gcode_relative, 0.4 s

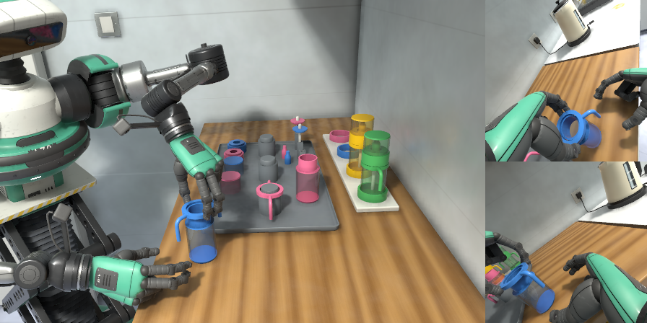R 549 23 47, -2 94 -34, 100 3 0, 74, tips 15 2 124, 24 91 125, 6 92 125, -10 40 66, -21 39 60. L 539 116 119, 1 0 -100, -100 6 -1, 56, tips 15 -11 125, 24 -82 125, 6 -82 125, -10 -43 56, -22 -42 51. Base. Camera 1083 -321 516, -63 66 -41, 74 67 -5

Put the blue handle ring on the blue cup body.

T2 G91 G1 X-0.2 Y-0.3 Z-19.9 A0.0 B0.0 C0.0 S41.4
T2 M100 (thumb) -0.5 2.3 0.5
T2 M100 (index) 0.1 -1.9 0.4
T2 M100 (middle) 0.0 -2.2 0.9
